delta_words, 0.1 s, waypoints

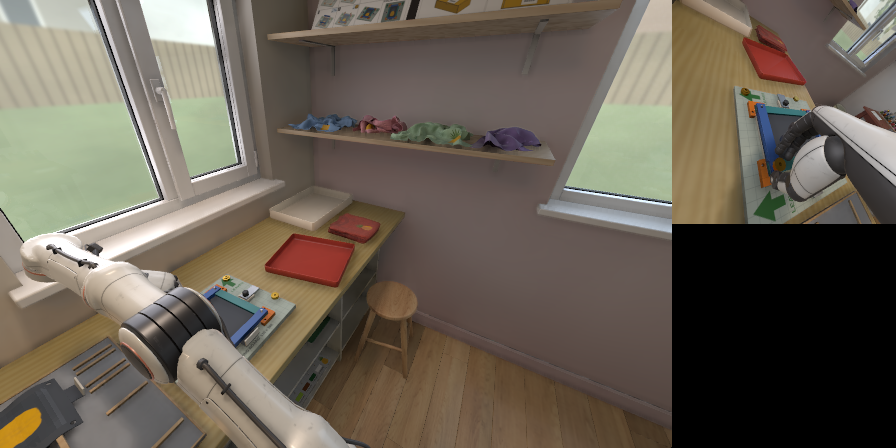R -474 583 510, 0 100 0, 93 0 38, 29, tips 21 41 176, 33 92 178, 9 92 177, -14 57 94, -30 55 85. Base. Camera 1452, 0 49 87, 100 0 0

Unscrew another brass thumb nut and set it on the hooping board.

R down 1 near 1 tipaway 0 close 1t499500500l500500500 B500500500
